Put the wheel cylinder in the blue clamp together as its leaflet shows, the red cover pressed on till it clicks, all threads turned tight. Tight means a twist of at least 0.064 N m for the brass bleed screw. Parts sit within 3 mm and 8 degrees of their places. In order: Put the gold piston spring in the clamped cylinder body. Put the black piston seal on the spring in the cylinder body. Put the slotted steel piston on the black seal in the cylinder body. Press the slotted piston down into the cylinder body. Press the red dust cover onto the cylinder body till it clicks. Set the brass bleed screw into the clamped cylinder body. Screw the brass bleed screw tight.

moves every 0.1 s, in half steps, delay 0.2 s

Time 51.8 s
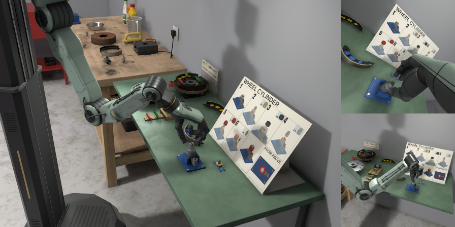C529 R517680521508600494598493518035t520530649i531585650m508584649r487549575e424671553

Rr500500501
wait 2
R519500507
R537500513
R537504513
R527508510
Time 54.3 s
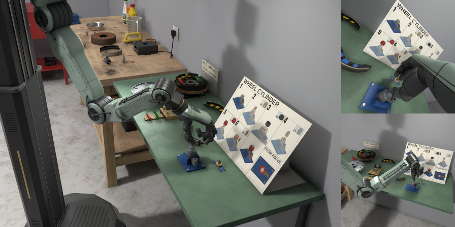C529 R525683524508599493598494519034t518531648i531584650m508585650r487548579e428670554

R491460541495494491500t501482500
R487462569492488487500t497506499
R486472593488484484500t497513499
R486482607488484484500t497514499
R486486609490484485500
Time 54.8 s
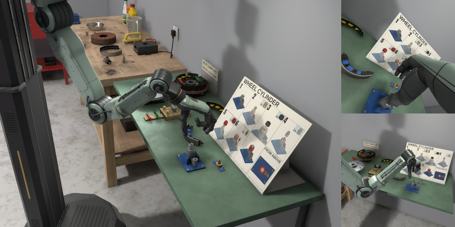C529 R524676533514599491597489523062t522508650i531589650m508589650r487548579e426672558

R482492609492482487500
R480494608495480489500
R478496606497478492500t500501500
R480498606499476494500
R480500606501476494500
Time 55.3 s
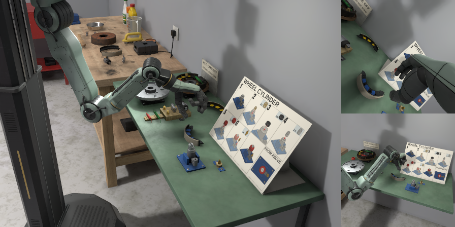C529 R519672565530594485588479542049t519522649i531589650m508589650r487548579e413679573

R478502606501478494500
R478502606501480494500
R478500606501480494500
R482500607501478494500
R484500605501478496500
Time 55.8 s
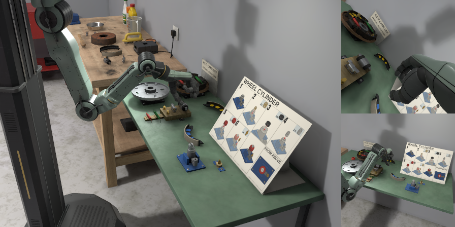C529 R514672595538592490576475560048t519522649i531589650m508589650r487548579e406681580

R484500607500480500500
R486498607501480504500
R488496607501480506500
R488496605501480506500
R488496605501480506500
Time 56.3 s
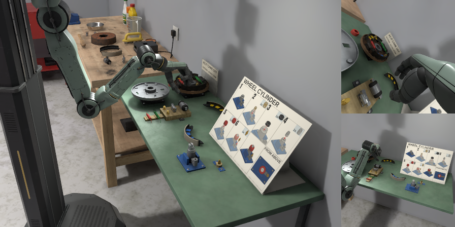C529 R510671622540591496564474572048t519522649i531589650m508589650r487548579e406681585

R488496605501480506500
R488498607501478506500
R488498607501478506500
R486498607499482506500
R484500607499486506500
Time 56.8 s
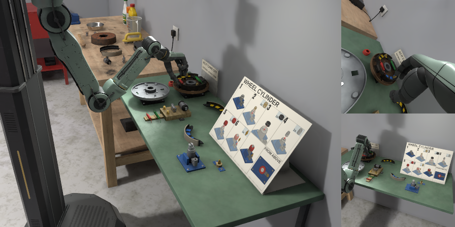C529 R506671655534594504549478584048t519522649i531589650m508589650r487548579e417676597

R482502607497488508500
R480504606497490508500
R479516604497490508500
R480532596495490509500
R484558575495488509500
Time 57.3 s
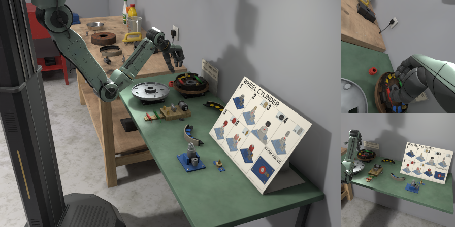C529 R501672685527596504540485590048t519522649i531589650m508589650r487548579e423670612

R489578551495488509500
R495578526495492507500
R499562510498494504500
R500534500
R500510498
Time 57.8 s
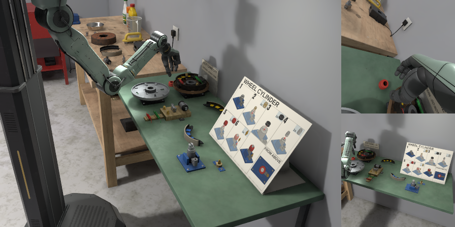C529 R497689700519598500532494594048t519522649i531589650m508589650r487548579e423668616

hold
hold
hold
R502500500500500502500
hold
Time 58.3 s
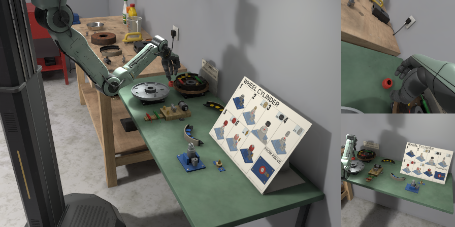C529 R497692700519598501531493595048t519522649i531589650m508589650r487548579e422669616

hold
hold
R497520508
R494540517500498498500
R496544518
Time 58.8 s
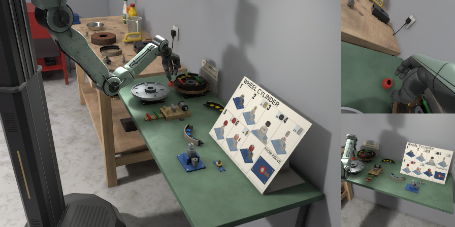C529 R497693701518598501531494595048t519522649i531589650m508589650r487548579e422669616

R501538510
R503534504
R504528501
R502516498
hold
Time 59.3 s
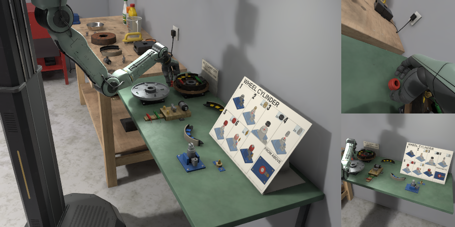C529 R497703704519598501530494595048t519522649i531589650m508589650r487548579e421669616

R500500500
hold
Rt500502500i500498500m500499500
R500500500t500505500i500495500m500495500
R500502500i500495500
Rt500504500i500495500m500495500
Rt500504500i500495500m500495500
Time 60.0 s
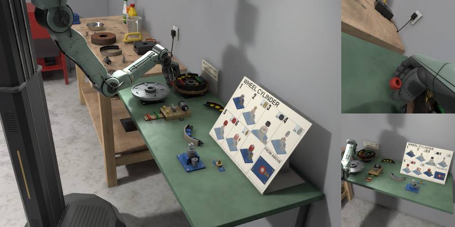C529 R497704704519598501531493595042t520525649i531586650m508587650r487548579e421670615

Rt500504500i500495500
Rt500504500i500495500m500495500
Rt500504500i500495500m500495500
Rt500499500i500499500
Rt500504499i499498499m500500499
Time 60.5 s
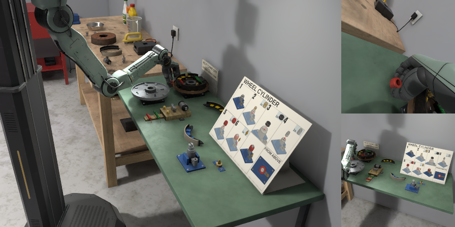C529 R497704704519598501531493595031t520530649i531580650m508580650r487548579e421670615

Rt501511498i499496499m500498499r500500498
Rt501517496i499493498m500496498r500500496
R500498500t501516496m500494498
R500494500t501515496i499491497m500492497r500500496
R500488500i499491498r500500497
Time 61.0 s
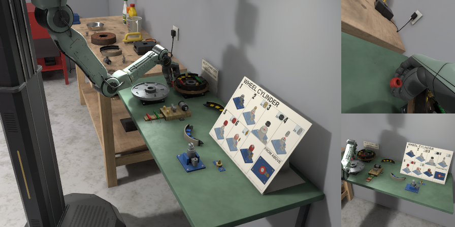C529 R497704704519598501531493595028t519532648i531579650m508579650r487548577e421670615

R500480500r500500497
R500474500m499493498r500501497
R500474500
R500478500r500501497
R500488500
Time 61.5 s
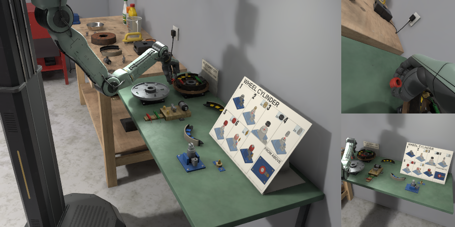C529 R497700704519598501530493595028t519532648i531578650m508579649r487549572e421669616

Rr500501497
R500498500
hold
Rr500501499
hold
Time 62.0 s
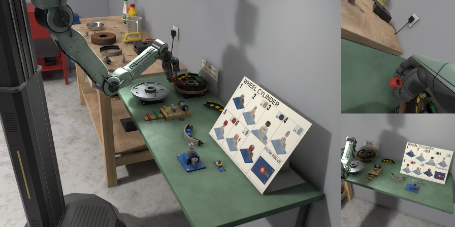C529 R497697704519598501531493595028t519532648i531578650m508579650r487550568e422669617

R500484500
R500454500500502500500
R503426492500506500500
R504410482500508500500
R509412463500508502500
R516424440500510502500
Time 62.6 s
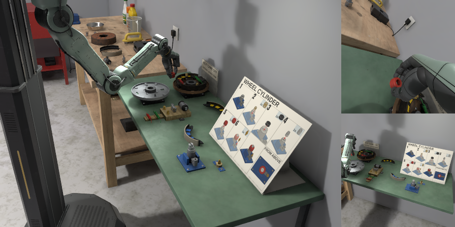C529 R497688703519598501532493594028t519532648i531578650m508579650r487551567e424667618

R521448418500510500500
R523472402498508500500
R521490396498508502500
R521496396500508502500
R518500393498508502500
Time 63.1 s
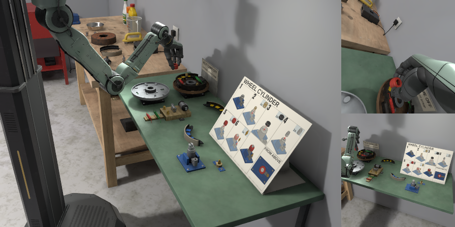C529 R501671685519598500540492591028t519532648i531578650m508579650r487551567e428667614

R516502393498512500500
R514504393498516500500
R512504395498516502500
R512504395498518502500
R510506394498518502500
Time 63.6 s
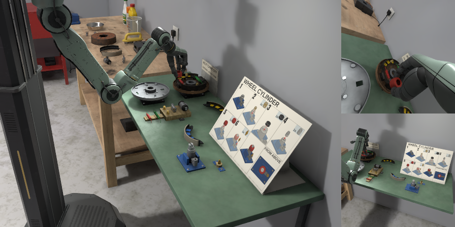C529 R506670657519598498550492587028t519532648i531578650m508579650r487551567e426672601

R510504394498516500500
R510504394498516500500
R508504394500516502500
R510504394500518502500
R512502395498518500500
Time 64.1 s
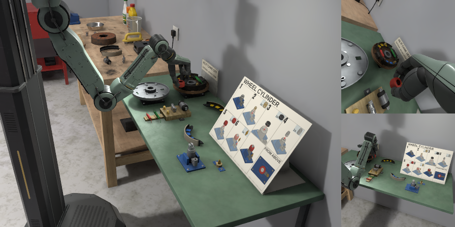C529 R509671625518598495564492577028t519532648i531578650m508579650r487551567e422676587

R512502395498516500500
R512502395498516500500
R511502397498518500500
R511502397498518502500
R511500397498518502500
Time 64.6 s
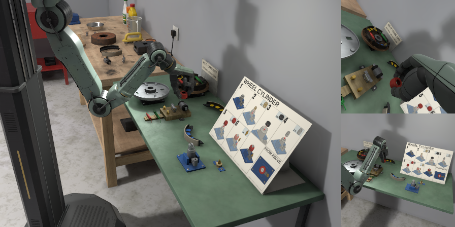C529 R511672598517598492574492567028t519532648i531578650m508579650r487551567e421676580

R514500395498518500500
R514502395498520500500
R513502397498520500500
R511504397498520500500
R511508397498518500500
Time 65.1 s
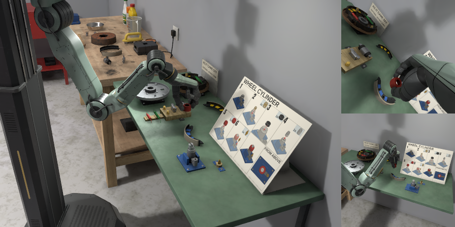C529 R515672567515598489586493551028t519532648i531578650m508579650r487551567e423675568

R509512396498516500500
R507516398498514500500t502515497i498491498
R505520400500514500500
R504520408500514500500
R504518422498512500500
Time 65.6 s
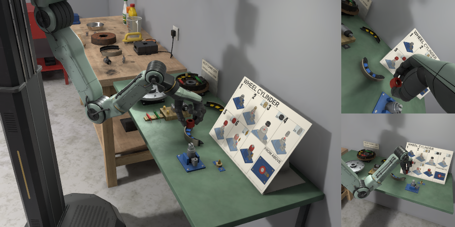C529 R517675538513598487592493538028t519532649i531578650m508578649r487551567e424673559

R503520446498508500500
R502526472
R501530492498502498500
R500532500
R498524502
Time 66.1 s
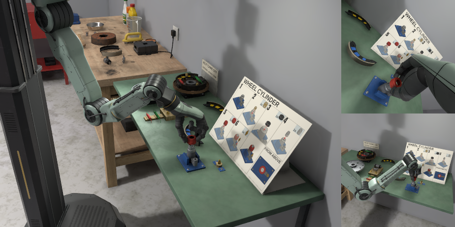C529 R518682522511598486595493530028t520531649i531578650m508578649r487551567e422672555

R500510500
hold
hold
hold
hold
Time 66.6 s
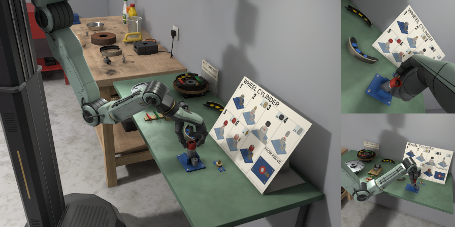C529 R518686522512598486595493530028t520531649i531578650m508578649r487551567e421673556

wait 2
R500502502
hold
R500506502
R500508500
R500510500
R500510500
hold
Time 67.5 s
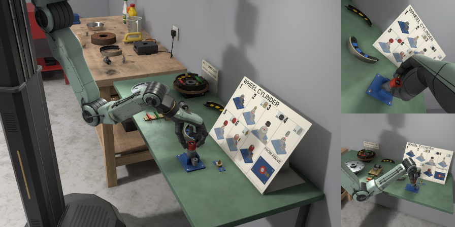C529 R518687522512598486595493530028t520531649i531578650m508578649r487551567e420674557

hold
R500500500500500502500
R500492500
R500492500
hold
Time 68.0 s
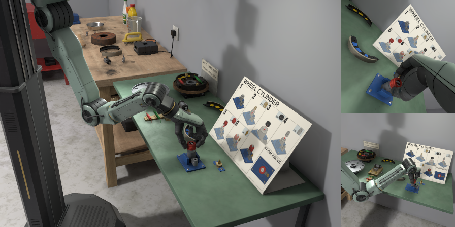C529 R518687522512598485595493530028t519531649i531578650m508578649r487551567e420674557

hold
R500498500
hold
hold
hold
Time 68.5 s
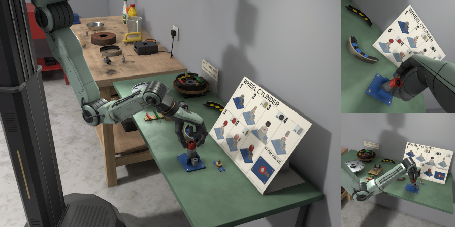C529 R518686522512598485595493530028t520531649i531578650m508578649r487551567e421673557

hold
hold
hold
hold
hold
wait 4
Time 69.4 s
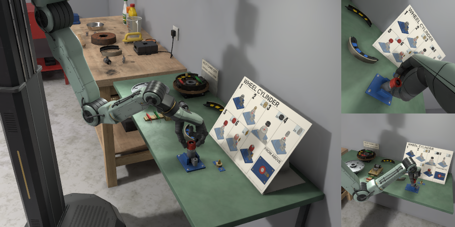C529 R518686522512598485595493530028t520531649i531578650m508578649r487551567e421673557

hold
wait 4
Rt501515496i499491497m500494498
hold
hold
hold
